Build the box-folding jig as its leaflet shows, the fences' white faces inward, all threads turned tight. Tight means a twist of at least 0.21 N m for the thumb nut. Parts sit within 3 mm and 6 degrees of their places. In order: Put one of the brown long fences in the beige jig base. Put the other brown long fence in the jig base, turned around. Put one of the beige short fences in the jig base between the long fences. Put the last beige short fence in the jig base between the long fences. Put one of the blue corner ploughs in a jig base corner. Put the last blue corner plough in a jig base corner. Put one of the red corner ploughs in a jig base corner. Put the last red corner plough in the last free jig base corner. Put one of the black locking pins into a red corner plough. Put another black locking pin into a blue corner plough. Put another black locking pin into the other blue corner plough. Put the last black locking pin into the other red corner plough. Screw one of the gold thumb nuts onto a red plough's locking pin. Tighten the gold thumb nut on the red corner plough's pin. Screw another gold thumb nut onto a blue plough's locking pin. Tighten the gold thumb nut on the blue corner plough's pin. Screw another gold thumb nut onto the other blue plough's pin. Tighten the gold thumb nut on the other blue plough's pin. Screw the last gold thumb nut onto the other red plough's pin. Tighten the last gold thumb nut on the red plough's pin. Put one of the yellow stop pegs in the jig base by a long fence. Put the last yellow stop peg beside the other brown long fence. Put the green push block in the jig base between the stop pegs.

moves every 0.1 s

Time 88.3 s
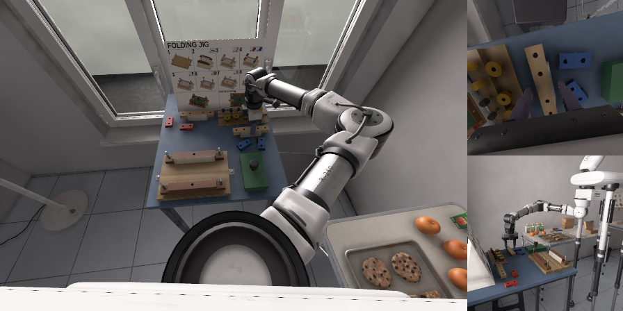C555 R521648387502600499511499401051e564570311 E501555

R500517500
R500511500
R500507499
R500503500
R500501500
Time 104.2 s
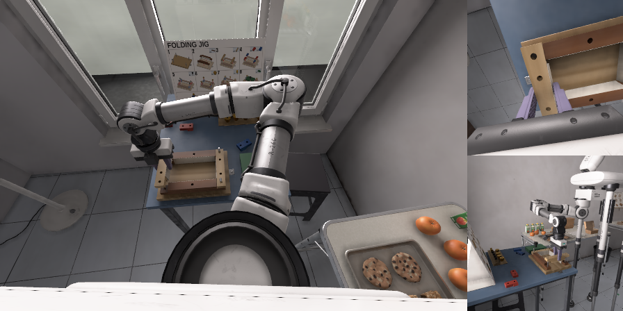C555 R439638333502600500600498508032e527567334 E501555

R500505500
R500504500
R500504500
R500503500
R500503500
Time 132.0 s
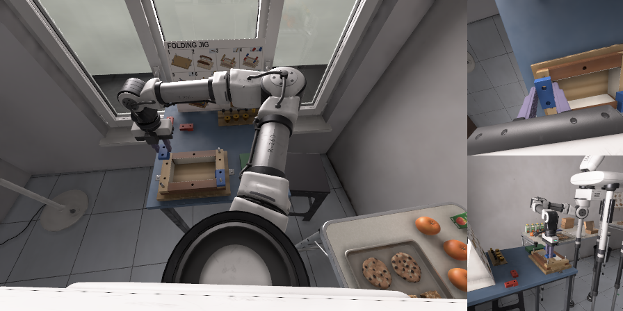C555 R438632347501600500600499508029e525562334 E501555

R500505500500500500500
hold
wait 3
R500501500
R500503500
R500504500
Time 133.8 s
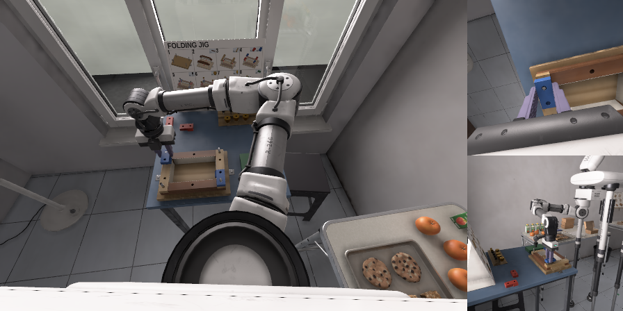C555 R438639347501600500600499508029e525566334 E501555

R500502500
R500502500
R500503500
R500504500
R500505500
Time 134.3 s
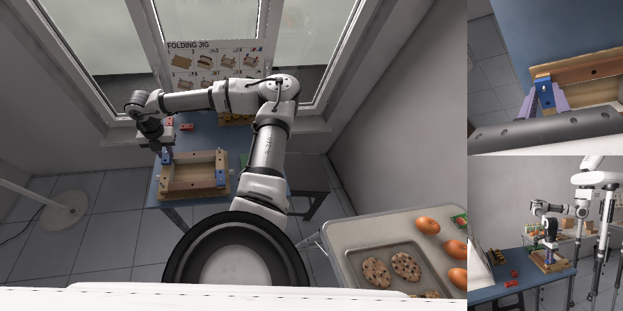C555 R438640347501600500600499508029e525566334 E501555

R500505500
R500504500
R500503500
hold
hold
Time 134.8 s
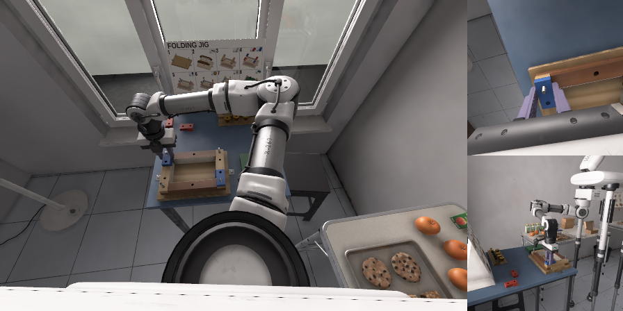C555 R438642347501600500600499508029e525567335 E501555

R500500500500500500513
hold
hold
hold
hold
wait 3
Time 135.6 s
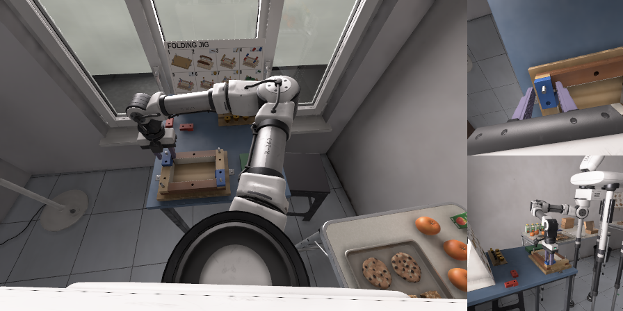C555 R438642347501600500600499508042e525567335 E501555

R499490503500500500506
R498481508
R495482524
R491488540500499500500
R488494550
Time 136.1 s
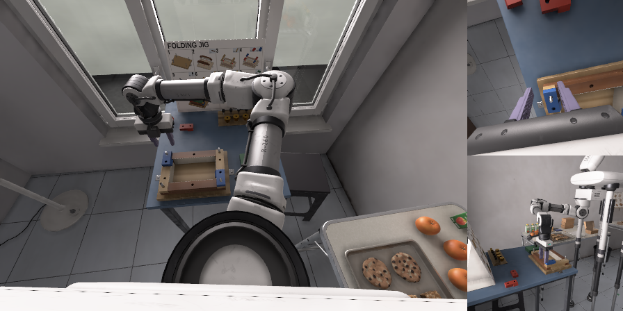C555 R435635360501600500600499509048e521565335 E501555

R488498554500499500500
R488500557500499500500
R487501558
R487501557501499500500
R487501556501498500500
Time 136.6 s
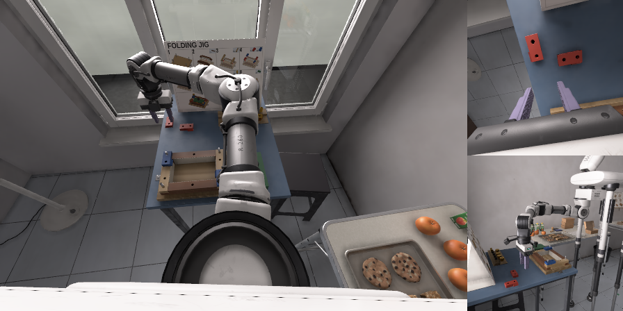C555 R428634391501600499599499511048e503569338 E501555

R488503551
R490506544
R493511531
R496516518
R498515509
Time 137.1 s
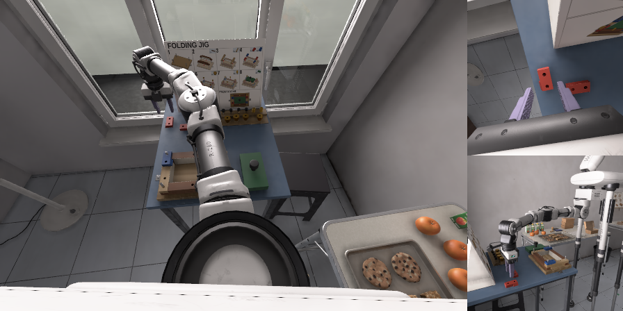C555 R425640408501600499599499512048e479575336 E501555

R499510504
R500505502
hold
R500501500
R500501500500499500500
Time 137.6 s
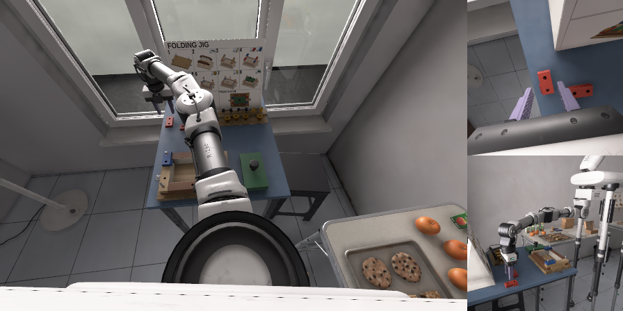C555 R425642408501600500599499512048e477576336 E501555

hold
hold
R500511499
R501522499500501500500
R501526500
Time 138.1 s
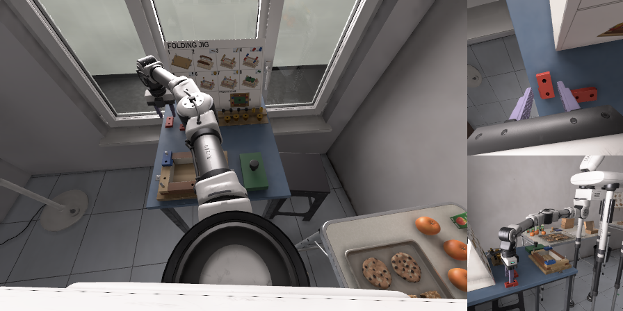C555 R425648408501600500599499512048e477579336 E501555

R500523500
R499516500
R499510500
hold
hold
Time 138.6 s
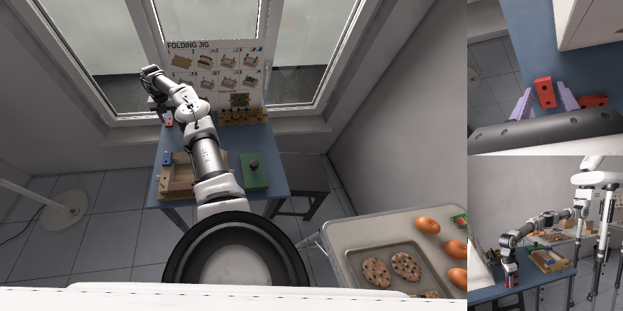C555 R425654408501600500599499512048e475583335 E501555

hold
hold
R500500500500500500467
hold
hold
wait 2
